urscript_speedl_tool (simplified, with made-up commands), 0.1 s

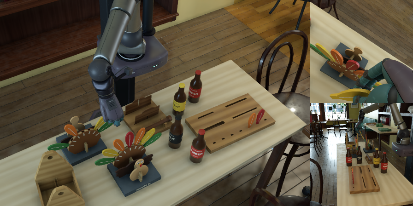R -94 1126 973, -11 93 35, 49 36 -80, 1, tips 15 39 125, 24 56 126, 7 55 125, -10 43 56, -22 42 51. Base. Camera 1401, 4 73 68, 100 -5 0

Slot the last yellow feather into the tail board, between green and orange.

speedl(in_tool([-0.235, -0.051, 0.010, -0.47, 0.30, -0.14]), a=5)
rq_move(255)
set_thumb([0.000, 0.000, 0.000])
set_index([0.000, 0.000, 0.000])
set_middle([0.000, 0.000, 0.000])
set_ring([0.000, 0.000, 0.000])
set_little([0.000, 0.000, 0.000])
set_base([0.000, 0.000, 0.00])
